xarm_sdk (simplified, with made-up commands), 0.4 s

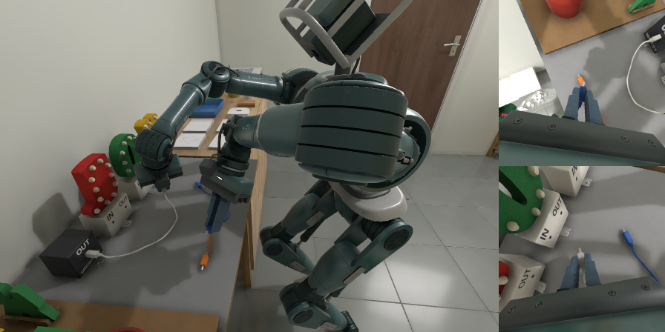R 534 -38 63, 12 -49 -87, -97 -25 0, 12. L 400 189 96, 41 29 -87, 57 -82 0, 12. Base. Camera 390 592 481, -16 -84 -52, -98 21 -4
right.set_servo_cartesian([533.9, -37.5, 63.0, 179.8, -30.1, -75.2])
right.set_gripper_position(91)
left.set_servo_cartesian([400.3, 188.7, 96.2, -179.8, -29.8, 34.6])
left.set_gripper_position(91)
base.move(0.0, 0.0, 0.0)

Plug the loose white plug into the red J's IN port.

right.set_servo_cartesian([558.6, 5.5, 69.7, 180.0, -30.2, -56.9])
right.set_gripper_position(0)
left.set_servo_cartesian([400.2, 188.8, 96.4, -179.8, -29.8, 34.6])
left.set_gripper_position(0)
base.move(-0.1, 0.0, 0.0)
